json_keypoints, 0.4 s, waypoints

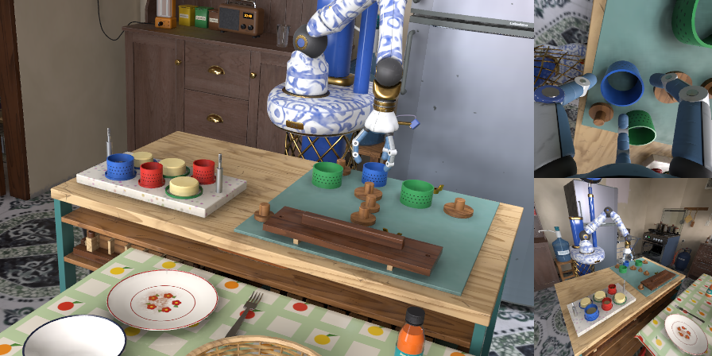R 342 343 76, -1 0 -100, 99 -17 -1, 84, tips 0 -50 146, 43 25 146, -43 25 146. Base. Camera 2034 784 698, -84 -39 -38, -44 90 6
{"arm": {"points": [342.8, 343.4, 195.8, 290.7, 351.7, 76.1, 393.2, 334.1, 75.5], "thumb": [0.0, -50.0, 146.3], "index": [43.3, 25.5, 146.3], "middle": [-43.0, 25.3, 145.9]}, "base": [0.0, 0.0, 0.000]}

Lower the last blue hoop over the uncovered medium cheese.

{"arm": {"points": [342.9, 341.7, 170.3, 290.7, 350.1, 50.6, 393.5, 332.4, 50.0], "thumb": [0.0, -50.1, 146.3], "index": [43.4, 25.3, 146.2], "middle": [-43.1, 25.8, 145.9]}}
